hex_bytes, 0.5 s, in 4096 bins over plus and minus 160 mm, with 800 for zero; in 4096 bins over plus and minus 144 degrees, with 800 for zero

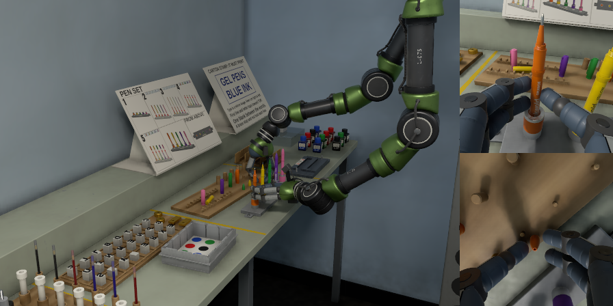R 109 666 1809, 0 100 0, 94 0 33, 15, tips 0 -17 146, 12 15 147, -12 16 147. L 84 620 1579, -88 17 44, 45 0 89, 7, tips 0 12 146, 12 -13 147, -12 -12 147. Base. Camera 1545, 0 30 95, 100 0 0

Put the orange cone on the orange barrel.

800800800800800800FFF80086F80180077980180077A7FE800800800800800800FFF800800800800800800800800800800800800
